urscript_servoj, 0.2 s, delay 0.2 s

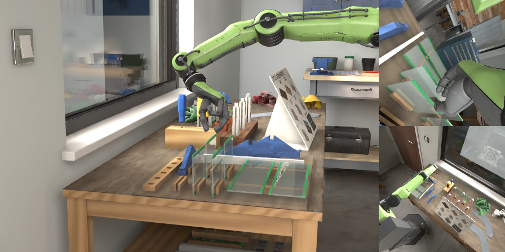R joints -60 97 38 95 0, 289 -627 149, 49 10 -87, -15 99 2, 16, tips 15 31 124, 24 62 125, 7 62 125, -10 40 66. Torso joints 701. Base. Camera 1703 -73 451, -90 -40 -19, -41 91 0
servoj([-1.0446, 1.6938, 0.6635, 1.6513, 0.0014])
rq_move(213)
set_thumb([0.015, 0.031, 0.124])
set_index([0.024, 0.062, 0.125])
set_middle([0.007, 0.062, 0.125])
set_ring([-0.010, 0.040, 0.066])
set_torso([0.701])
set_base([0.000, 0.000, 0.0000])

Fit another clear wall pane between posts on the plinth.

servoj([-1.0404, 1.6964, 0.6507, 1.6684, 0.0063])
rq_move(214)
set_index([0.024, 0.063, 0.125])
set_torso([0.664])
set_base([0.000, 0.000, 0.0001])
